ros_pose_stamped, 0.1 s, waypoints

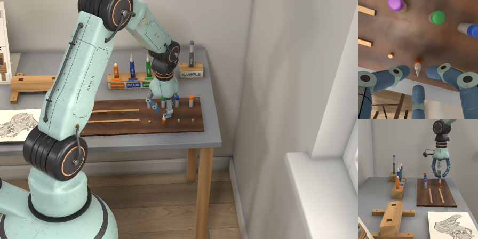R 431 -75 867, 0 1 -100, 26 -96 -1, 27, tips 0 -22 146, 18 11 147, -18 11 147. Base. Camera -658 -606 2015, 65 29 -70, 41 -91 1
pose: {position: {x: 0.4309, y: -0.0748, z: 0.8671}, orientation: {x: -0.991, y: -0.134, z: 0.002, w: 0.004}}
gripper: {position: 0.0265}
thumb: {thumb_x: 0.0000, thumb_y: -0.0217, thumb_z: 0.1462}
index: {index_x: 0.0182, index_y: 0.0108, index_z: 0.1468}
middle: {middle_x: -0.0180, middle_y: 0.0107, middle_z: 0.1465}
base: {forward: 0.0000, left: 0.0000, turn_left: 0.000}

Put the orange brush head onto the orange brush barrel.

pose: {position: {x: 0.4307, y: -0.0743, z: 0.8290}, orientation: {x: -0.991, y: -0.136, z: -0.003, w: 0.001}}
gripper: {position: 0.0263}
thumb: {thumb_x: 0.0000, thumb_y: -0.0218, thumb_z: 0.1462}
middle: {middle_x: -0.0179, middle_y: 0.0104, middle_z: 0.1466}
base: {forward: -0.0001, left: 0.0002, turn_left: 0.000}
